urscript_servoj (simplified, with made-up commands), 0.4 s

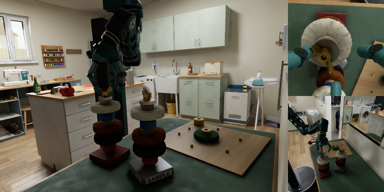R joints 68 49 76 -36 -101 -132, 222 -534 267, -1 0 -100, 66 75 -1, 72, tips 0 -44 153, 38 22 152, -39 22 153. Torso joints 799. Base. Camera 585 -1089 352, -38 91 -18, 92 38 -5
servoj([1.1941, 0.8584, 1.3206, -0.6310, -1.7676, -2.3036])
rq_move(130)
set_thumb([0.000, -0.044, 0.153])
set_index([0.038, 0.022, 0.152])
set_middle([-0.039, 0.022, 0.153])
set_torso([0.799])
set_base([0.000, 0.000, 0.0000])

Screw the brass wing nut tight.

servoj([1.1666, 0.7694, 1.5298, -0.6410, -1.8639, -2.3797])
rq_move(131)
set_thumb([0.000, -0.044, 0.152])
set_index([0.038, 0.023, 0.153])
set_middle([-0.038, 0.022, 0.152])
set_base([0.000, 0.000, -0.0002])
